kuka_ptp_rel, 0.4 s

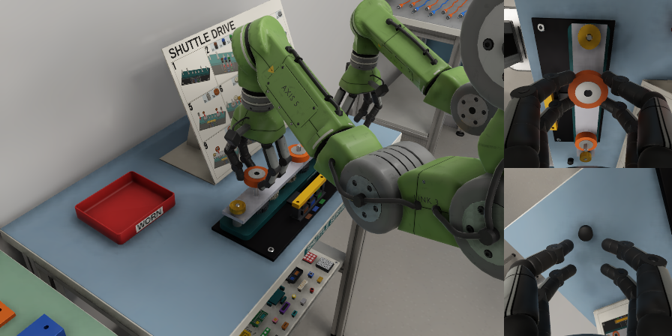R joints 21 -17 53 72 53 -138 -28, 438 -334 930, 0 1 -100, 50 87 1, 33, tips 18 -25 147, 18 24 146, -18 24 147, -18 -24 147. L joints -23 -11 64 59 57 -144 -100, 471 33 984, 0 0 -100, 100 0 0, 30, tips 19 23 146, 18 -23 146, -18 -23 147, -18 23 146. Torso joints 811. Base. Camera 75 637 1530, 45 -67 -59, -82 -57 2

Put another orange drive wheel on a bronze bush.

R: PTP_REL {A1 0.00, A2 0.05, A3 -0.02, A4 -0.04, A5 0.00, A6 0.01, A7 -0.01}
R: GRIP(32.8)
L: PTP_REL {A1 0.05, A2 0.78, A3 -4.12, A4 1.42, A5 -2.96, A6 3.89, A7 -3.01}
L: GRIP(15.3)
